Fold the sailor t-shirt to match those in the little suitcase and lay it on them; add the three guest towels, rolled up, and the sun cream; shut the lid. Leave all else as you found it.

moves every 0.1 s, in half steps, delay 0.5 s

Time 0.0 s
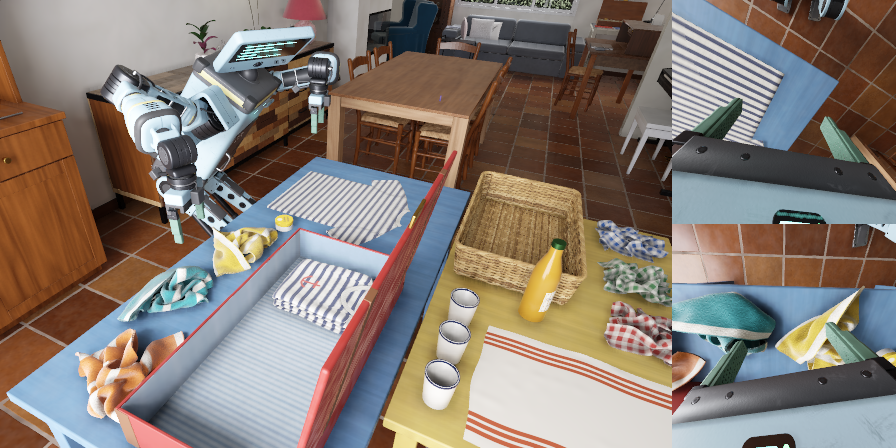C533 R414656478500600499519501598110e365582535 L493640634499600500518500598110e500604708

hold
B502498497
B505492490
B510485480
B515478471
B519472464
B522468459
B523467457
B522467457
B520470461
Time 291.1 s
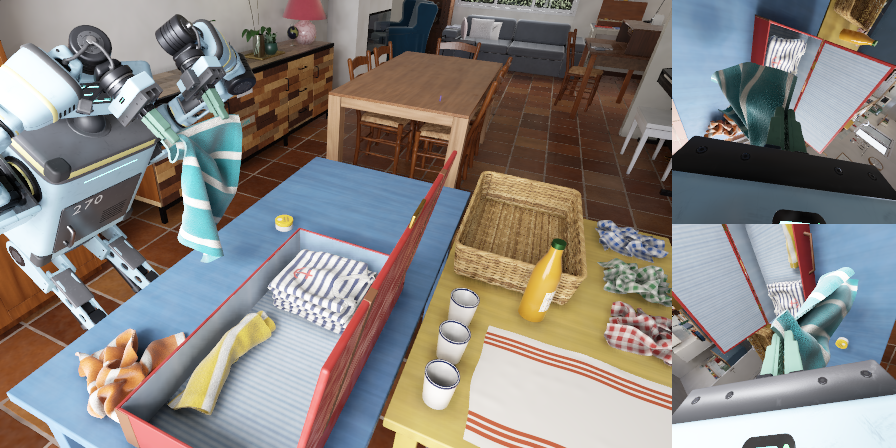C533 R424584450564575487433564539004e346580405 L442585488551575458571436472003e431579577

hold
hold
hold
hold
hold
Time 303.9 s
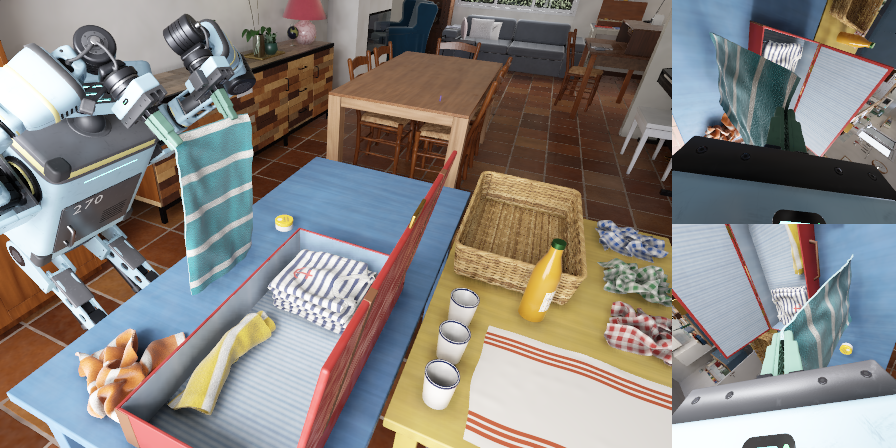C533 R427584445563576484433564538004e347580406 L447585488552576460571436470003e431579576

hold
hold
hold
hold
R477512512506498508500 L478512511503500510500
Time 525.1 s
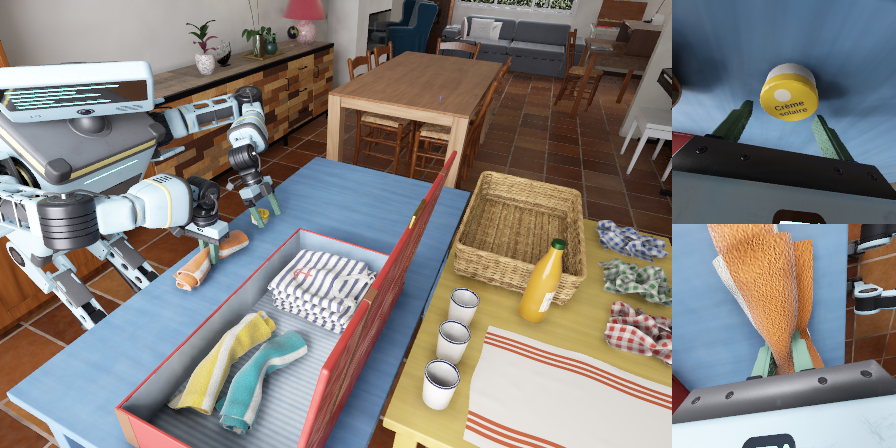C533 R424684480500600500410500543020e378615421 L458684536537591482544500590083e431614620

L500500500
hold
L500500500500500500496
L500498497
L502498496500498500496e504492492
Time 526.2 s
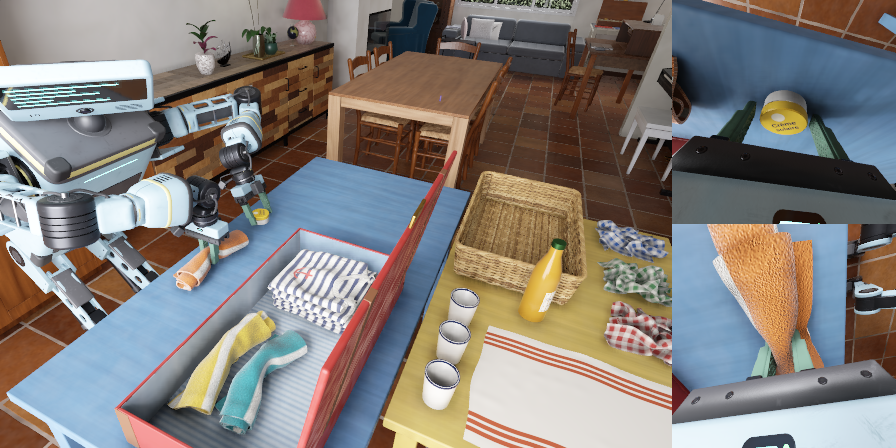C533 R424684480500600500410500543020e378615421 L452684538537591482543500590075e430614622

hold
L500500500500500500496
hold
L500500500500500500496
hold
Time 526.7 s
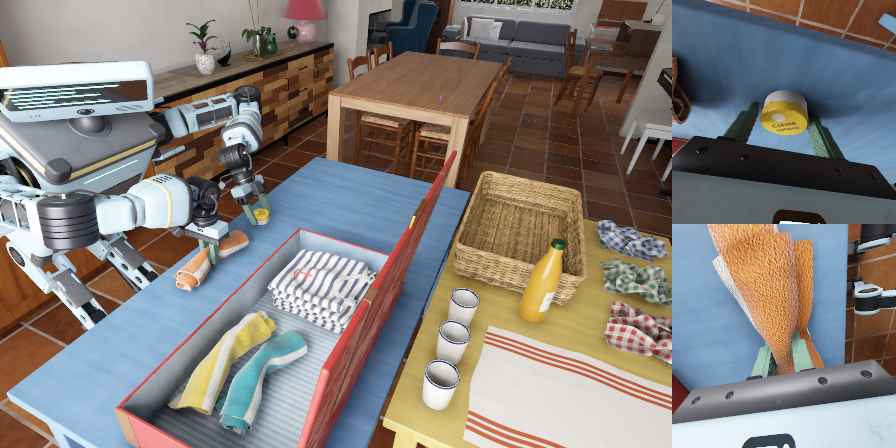C533 R424684480500600500410500543020e378615421 L452684538537591482544500590063e430614622

L500500500500500500496
hold
hold
hold
hold
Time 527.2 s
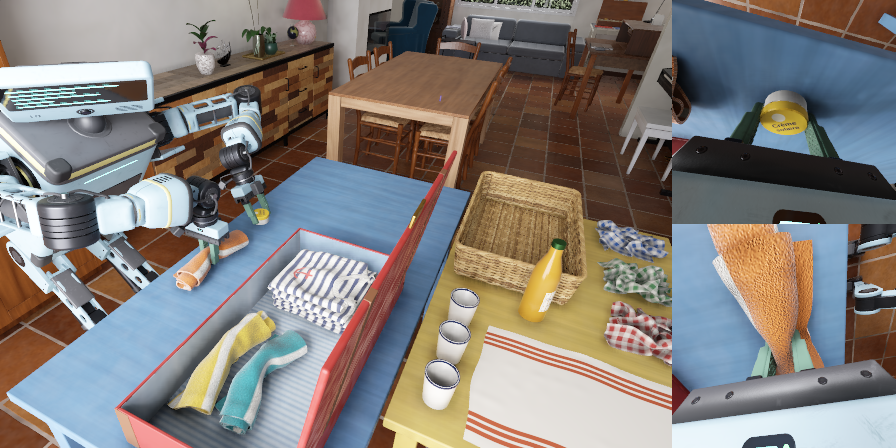C533 R424684480500600500410500543020e378615421 L452684538537591482544500590057e430614622

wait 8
R500488500500502500500 L500486500
R500472500499502498500 L500472500
R501454494 L502454496
R503440490499500498500 L504442495
R505434486e489464495 L504436492503500500500
R507436482499500498500e488462497 L504436492e502486493
R515438467 L509440479
R521442447499500498500 L512448469
R527440436 L516446461
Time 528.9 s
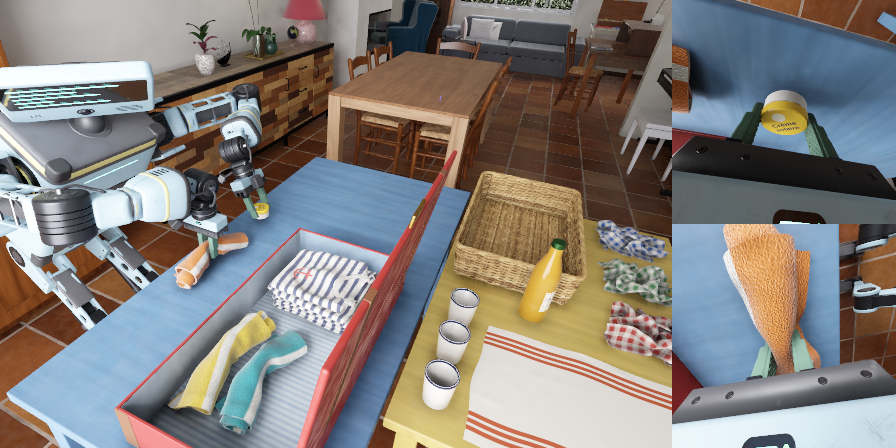C533 R424677480501600500410501544020e377612420 L452677538537591482544500590057e429613623

R527442436499502498500 L513448461
R527444438 L514448462e517488463
R527444436498500497500 L514450462
R530454426e485482489 L515460457
R533468416e485488489 L515470449
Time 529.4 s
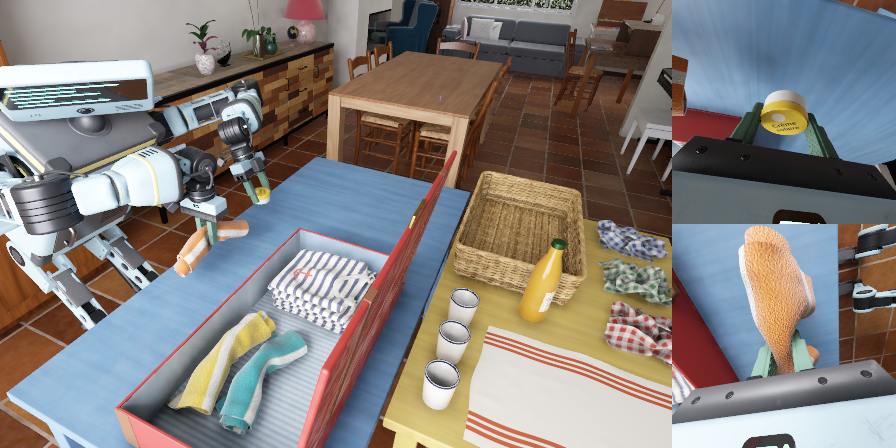C533 R429658468502600499410502544020e372603416 L455659531536592483544499590057e431606617

R536474410498500497500 L515476447
R537478408 L517478445
R538478406 L517478445
R538480406 L516480444
R538480406498500497500 L516480444
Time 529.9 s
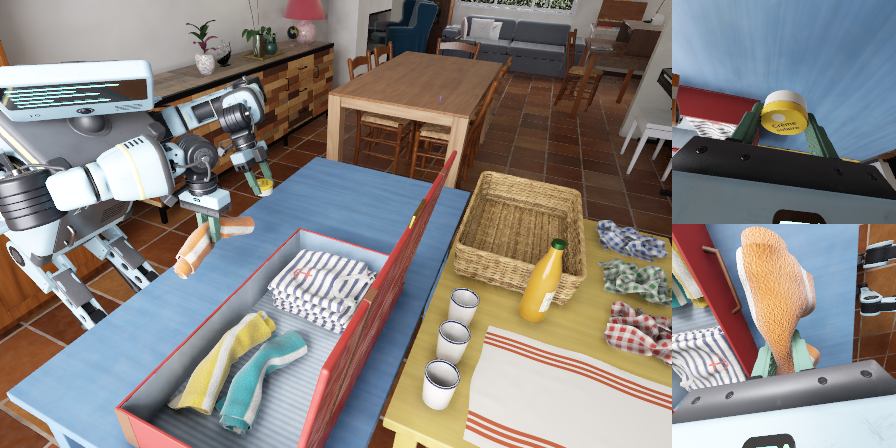C533 R437645449503600498410504544020e368599413 L459647519536592483544499590057e436601605

R535480412 L515480449
R521486447 L509488469e500488473
R507496482
hold
hold
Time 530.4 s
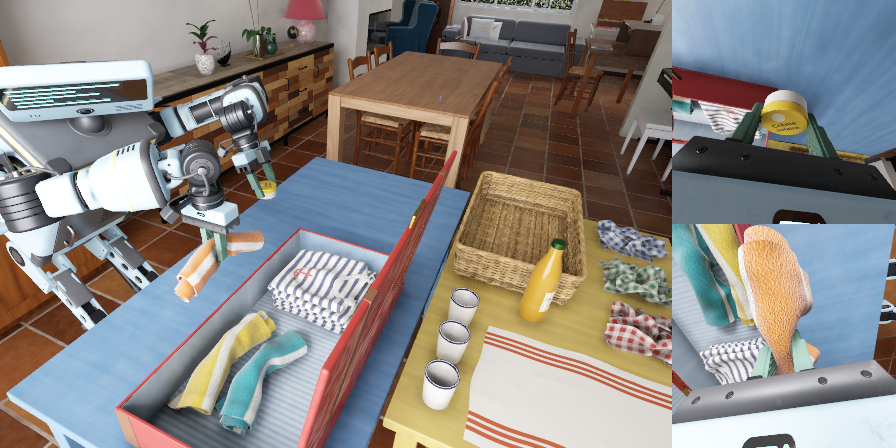C533 R447639423505600498410505544020e370600414 L464641504536592483543499590057e439597590

hold
hold
R501498502
hold
R500500500499500498500 B503498500
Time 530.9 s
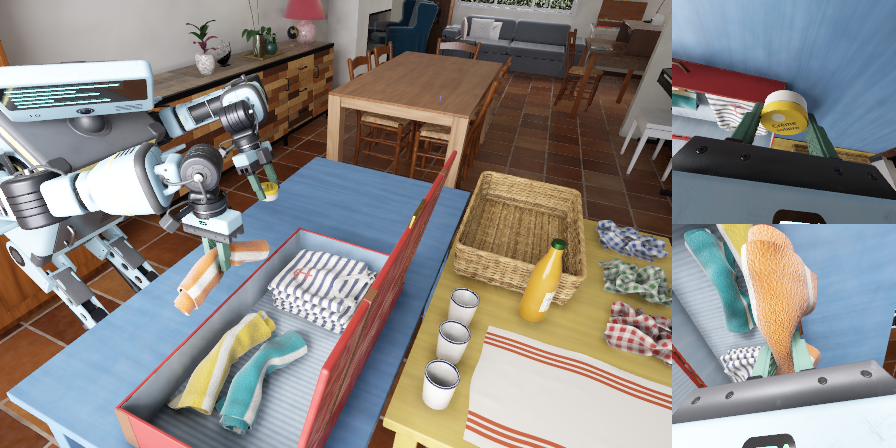C533 R449637416505600497410506544020e372600416 L465640500536592483544499590057e439595586

R500500500 B511493500
B521486500
B531479500
B539473499
B545470499
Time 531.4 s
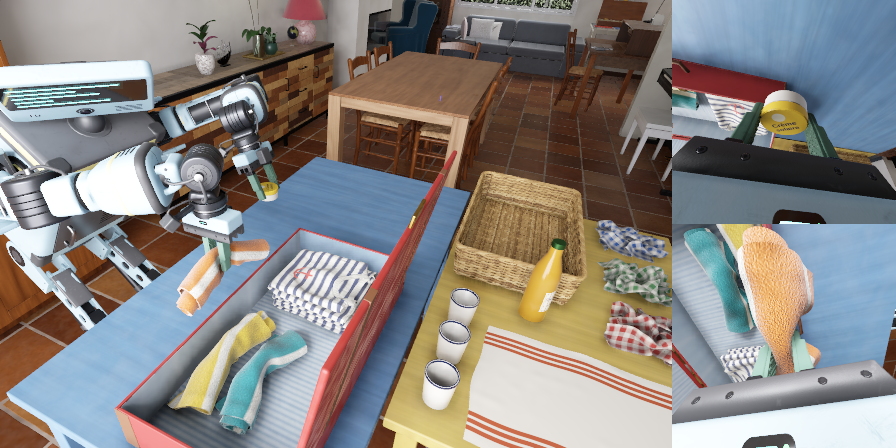C533 R449637416506600497410506544020e372600416 L465640500536592483544499590057e439595586

B549467500
B550467500
B548467499
B545470499
B539474500
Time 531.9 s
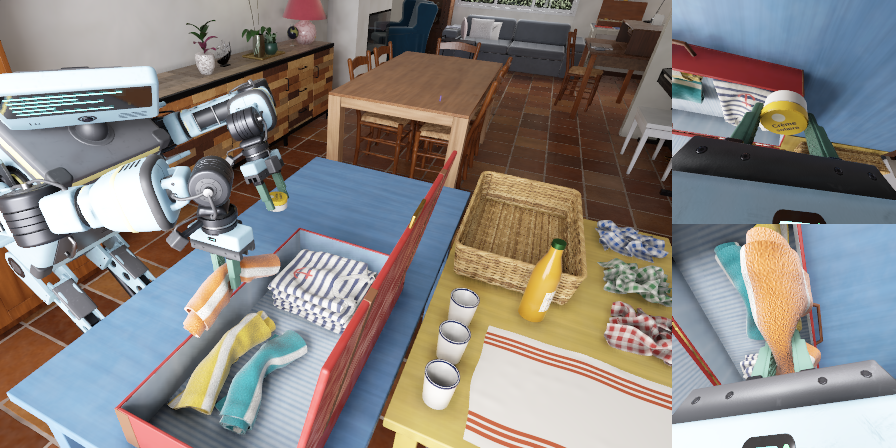C533 R460637397506600496411507544020e382600397 L476640481536592483544499590057e450595567

B532479500
B522485500
B511492500
hold
L496496505
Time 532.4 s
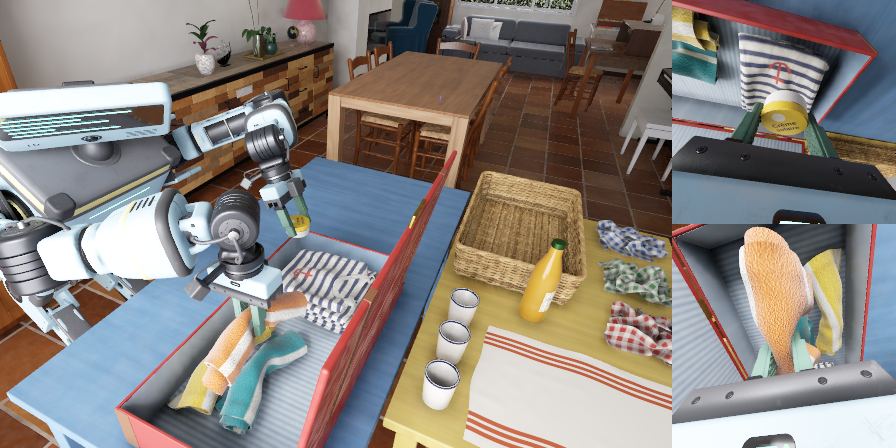C533 R475637370506600497411507544020e397600371 L491640454536592483544499590057e465595540

hold
hold
hold
hold
hold
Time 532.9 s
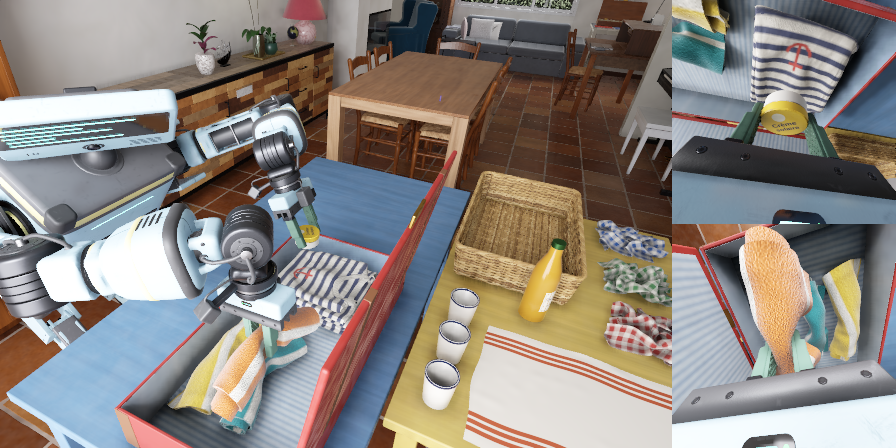C533 R479637364506600497411507544020e401600364 L495640448536592483544499590057e469595534

hold
hold
hold
hold
hold
hold
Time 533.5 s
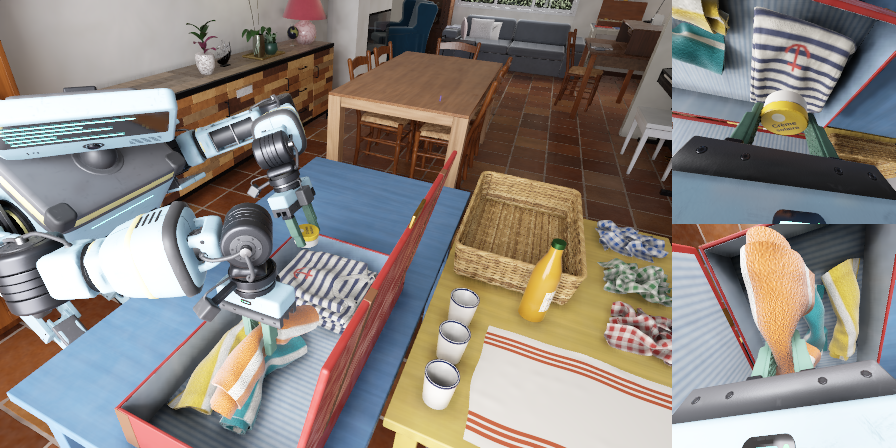C533 R479637364506600496411507544020e401600364 L494640448536592483544499590057e469595534

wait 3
R527528493497500492500
R551556485494498485500
R548564485494498485500
R531554488495500489500
R522550489496500491500
R522552489496500491500
R522568489496500491500e500532490
R519582491496500491500e498536487
R511578495e497536490
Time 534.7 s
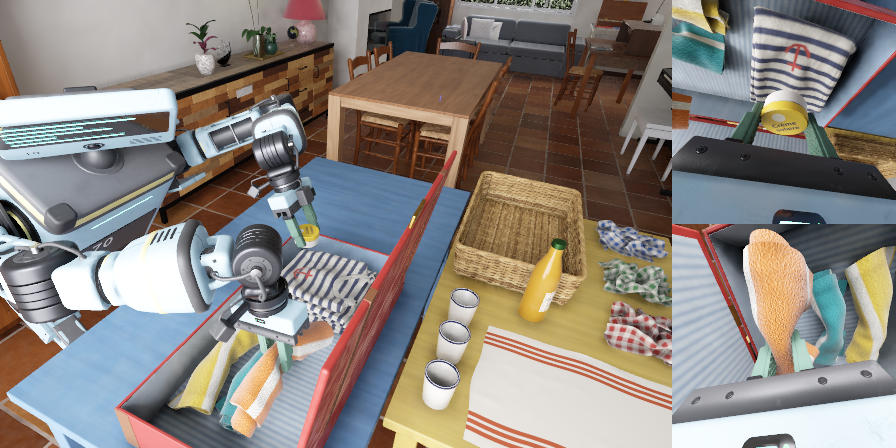C533 R486647362513599494411515543020e403605365 L495640448536592483544499590057e469595534

R505566496e498532494
R498552501e497526492
R495544504e493518490
R489532505
R485524506
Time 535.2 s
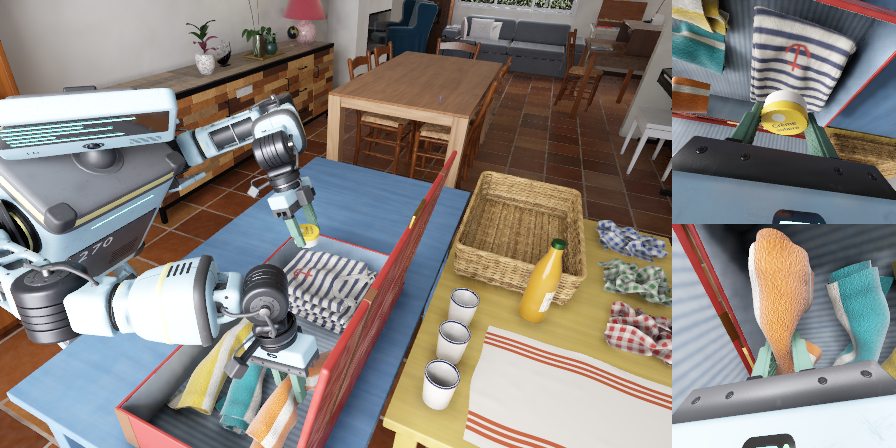C533 R492664359521597490412523542020e404614363 L494640448536592483544499590057e469595534

R486516505
R492512503
R497506502
hold
hold
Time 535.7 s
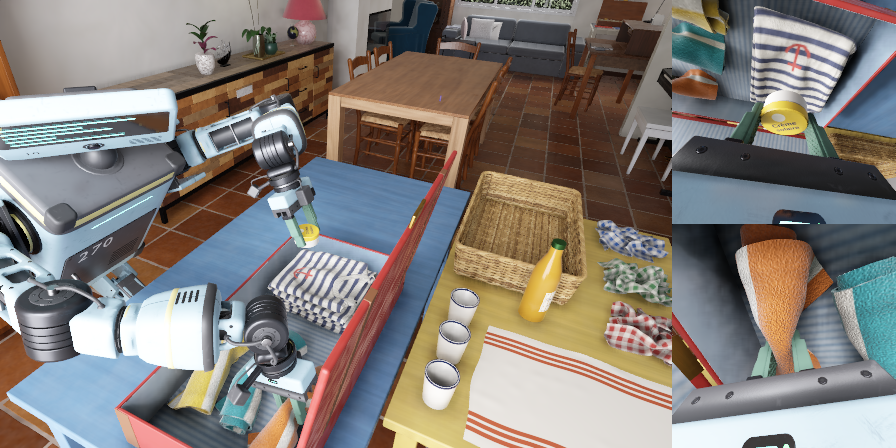C533 R491678359521597489413524542020e403621361 L494640448536592483544499590057e469595534

R500502500500500500540
R500502500502500499540
R501500502502500499534
R500496500
R498490501
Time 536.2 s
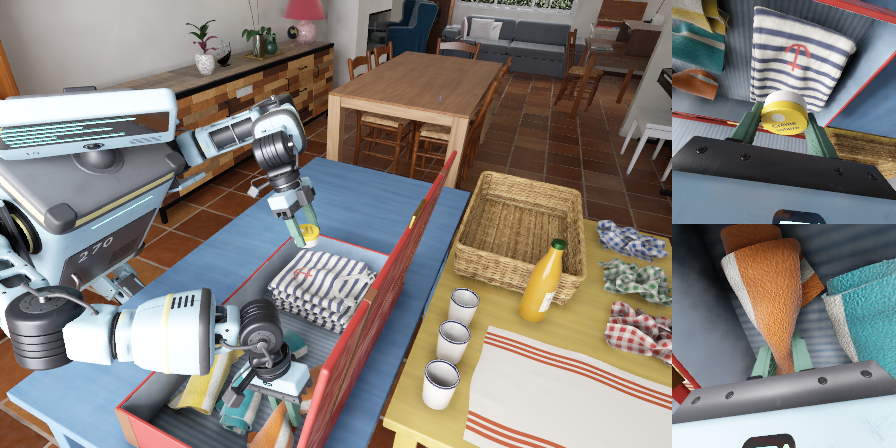C533 R489681360522597489413524542020e401621359 L494640448536592483544499590057e469595534

R498482501
R497466502
R492450503500500503500
R487432502501500504500
R481418504502500506500
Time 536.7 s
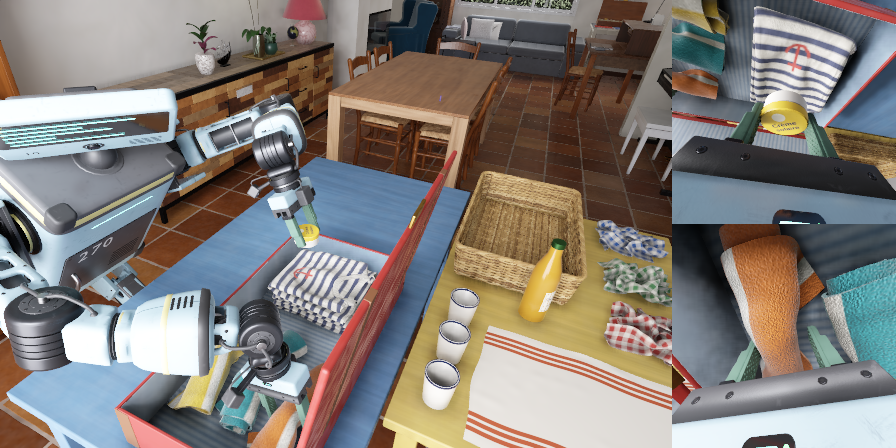C533 R489680360522597490413524543064e401621359 L494640448536592483544499590057e469595534

R471408504503500508500e486448495 Le500500500
R461404504503500508500e476444490
R444410501504500509500e469450481
R437424502504500509500
R458454501
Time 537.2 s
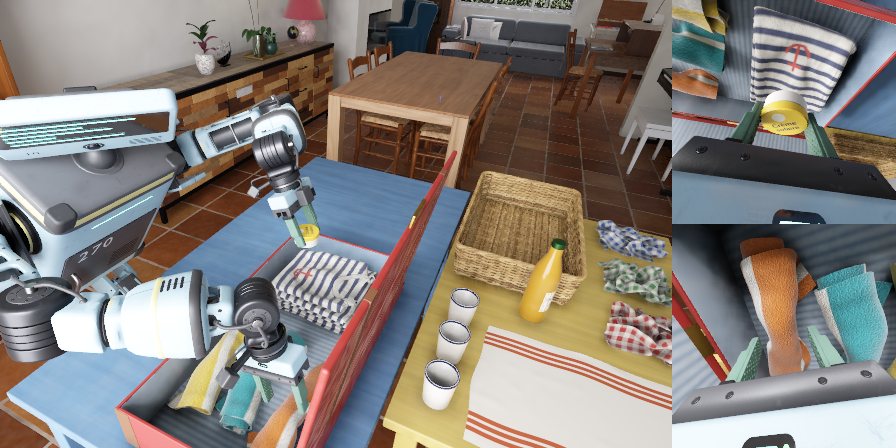C533 R487667361520597490412522543064e400616358 L494640448536592483544499590057e469595534

R486488501
hold
R500500500
hold
R500498497502502499493 L500500497
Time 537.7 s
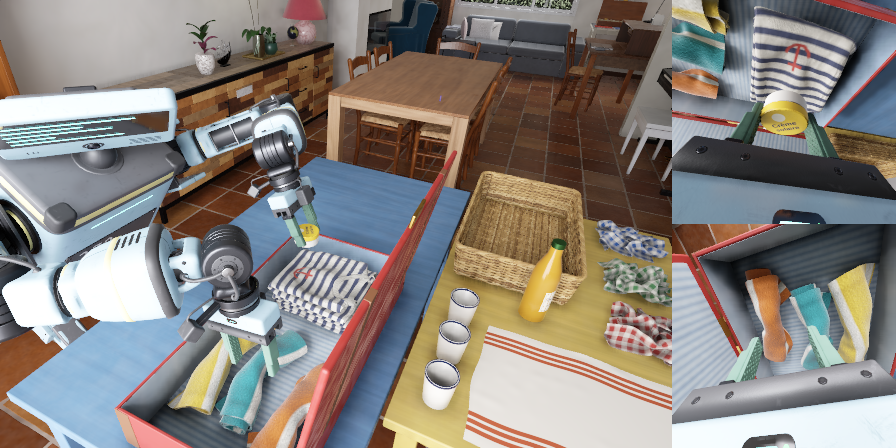C533 R474644362514599494411515543064e393603354 L494640448536592483544499590056e469595534

R499492486511508492500 L506502481
R499484471523512483500 L510506463
R496480464526514478500 L510508453499500498500
R496478464526514478500 L512508452
R496478468526514478500 L511506455
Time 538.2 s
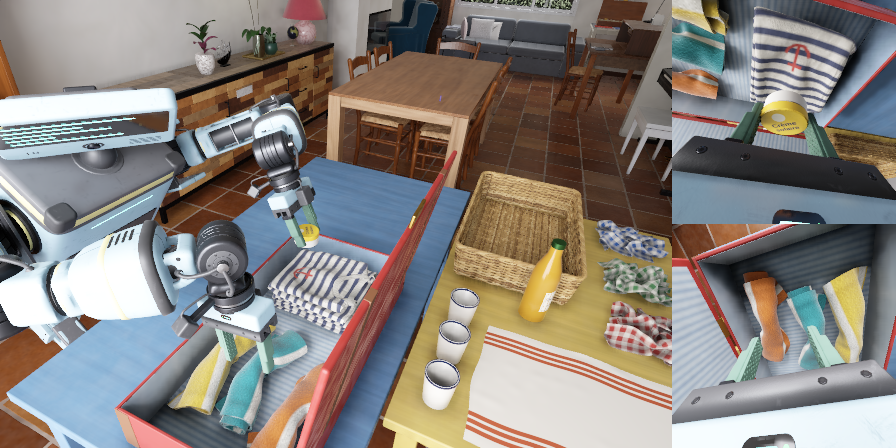C533 R473643362513599494411515544057e392602353 L494640448536592483544499590056e469595534

R498480467526516478500 L511506455
R497480465527516480500e457512472 L513508453
R497480465526514481500 L513508453e497504455
R498478467525514480500 L511508455e494500455
R498478467526514478500 L511506455
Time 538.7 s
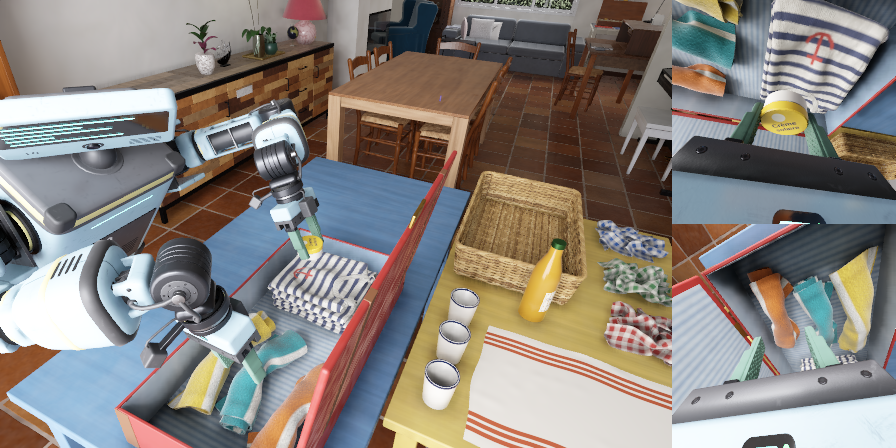C533 R473639354529595512420518557057e383605345 L497642438537591483544500590056e470596525

R497480465526516478500 L513512456
R497478465526516478500 L514516458
R501480467526514478500 L514520462
R505480466526514478500 L514524462
R511480467526516478500 L514524462
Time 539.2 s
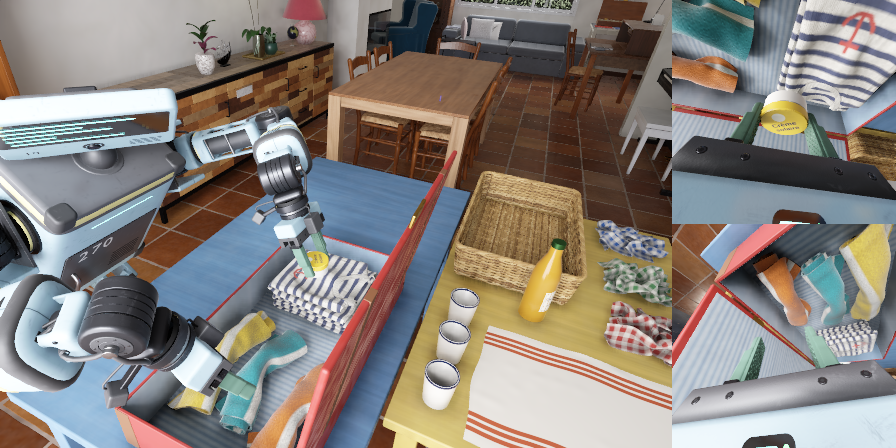C533 R472632344552580529433516573057e371611336 L501644424537591482544500590056e469598509

R515480469526516478500 L513526463
R516480468526514478500 L513526463498500501500
R516482468526514478500 L514526462
R516482468525514480500 L513524463
R516482468527516480500 L512526466
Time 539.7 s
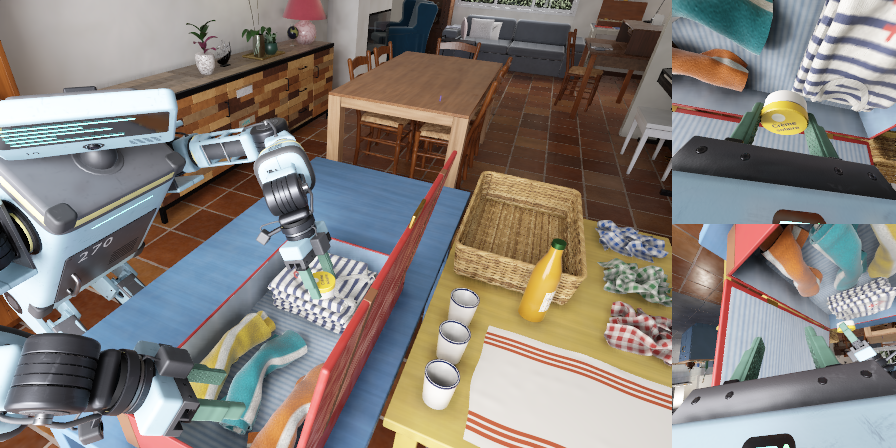C533 R473627334571559538448509585057e363618332 L505650413537591483544499590056e467602498

R516480468527516480500e494520499 L512530476
R516482468526516478500e496518498 L511534487
R516480468525514477500 L510536490
R516482468525514480500 L509536491
R518480467526516478500 L507536490
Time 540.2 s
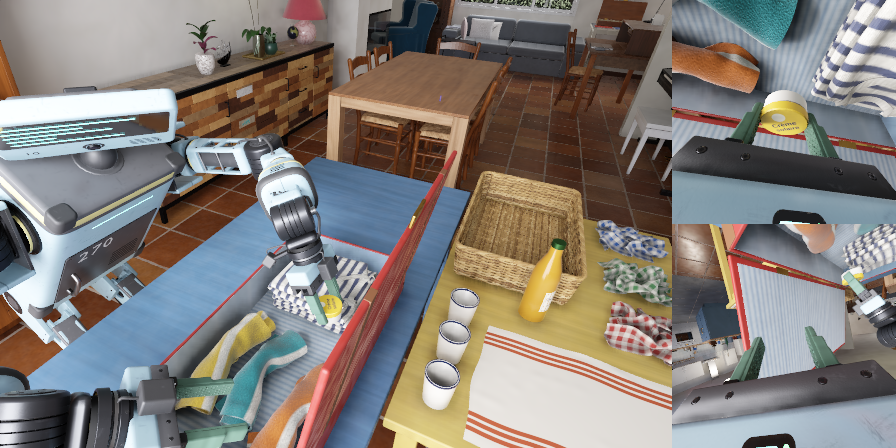C533 R476622326584537539459497591057e361623331 L509656404536591482544500590056e465607488

R516480471525514480500 L509534491e494518482
R509490481516508488500 L505520494e495506486
R502496493
hold
hold
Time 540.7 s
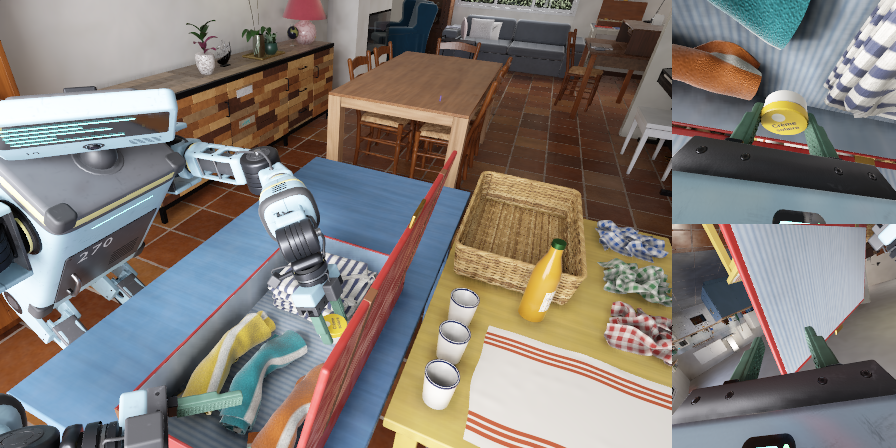C533 R481616317595507531471479594057e362631331 L512667400537591482544500590056e463615482

L500500500
hold
hold
R498500501
hold
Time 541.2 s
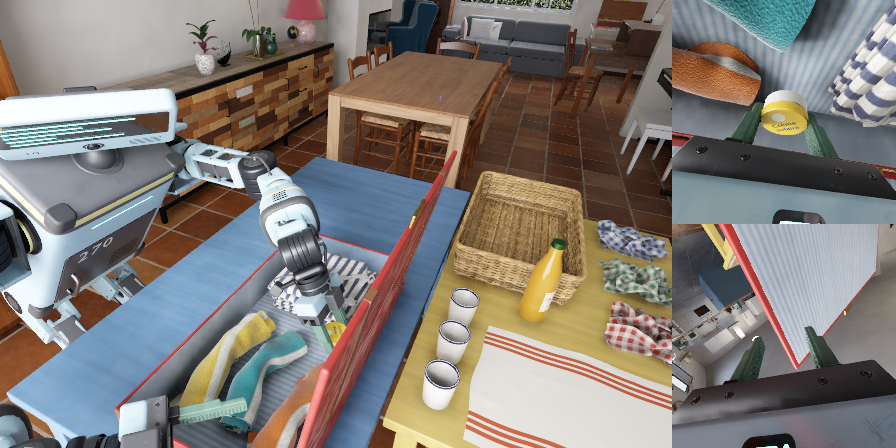C533 R483615314596500527474474593057e363633332 L512669400537591482544500590056e462616480

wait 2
L506512505
L511526512501500502500
L511534512
L506534505
L501530502
L500526500
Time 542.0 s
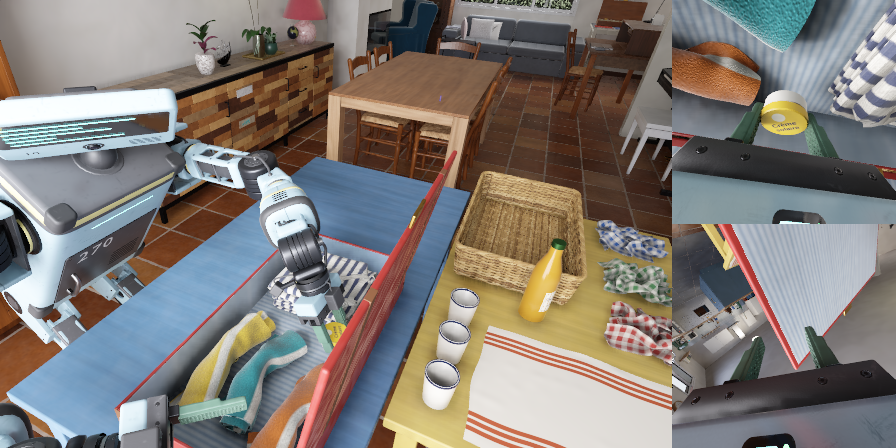C533 R483615314596500528473474593057e363633332 L512670400537591482544500590056e462616480

L500514500
hold
hold
hold
hold
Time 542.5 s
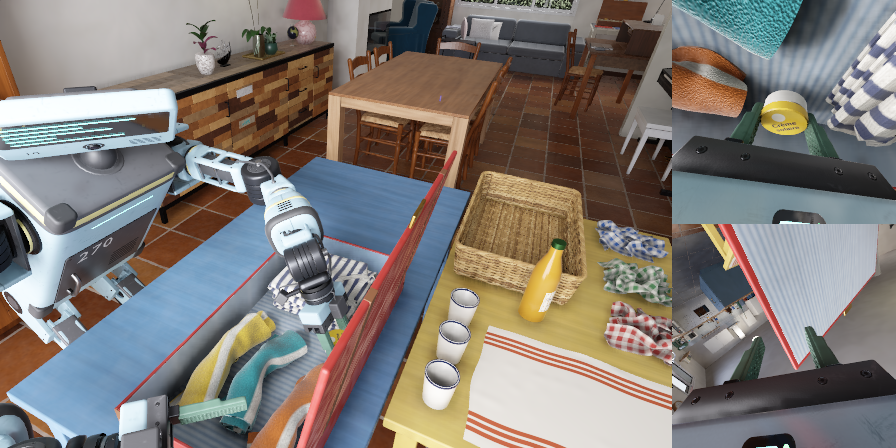C533 R482615314596500528474474593057e363633332 L514678401536592483544500590056e463620481

hold
L501502502
L503506500499500498500
L502508499
L500506500
L500504500
L500504500
L500504500
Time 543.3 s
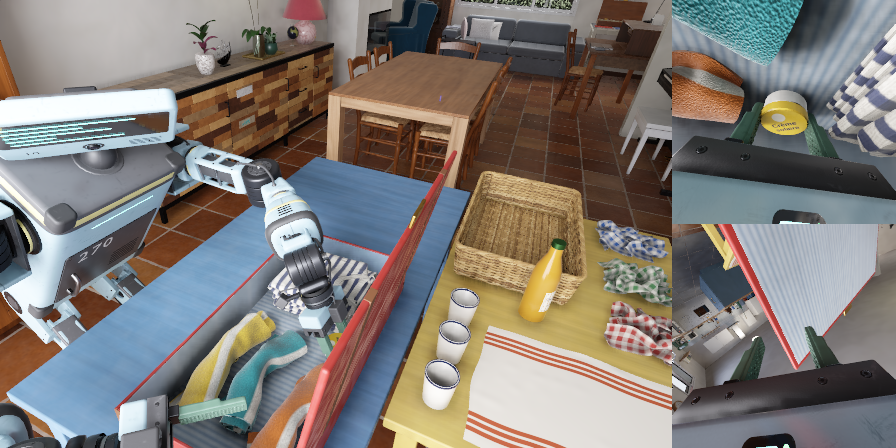C533 R482615314596500528473474593057e363633332 L514680402536592482544500590056e463622481

L500504500
L500504500
L500504500
L500504500
L500504500
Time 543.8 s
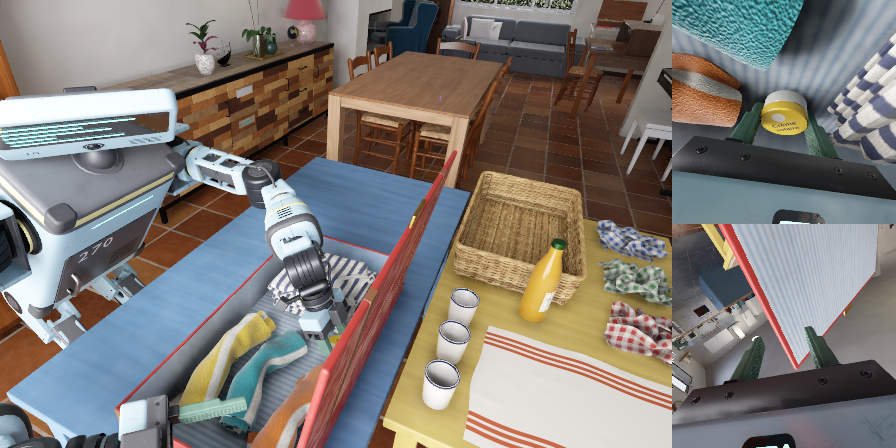C533 R482615314596500528473474593057e363633332 L514682402537591482544500590056e464623481

L500506500
L500500500
hold
hold
hold
hold
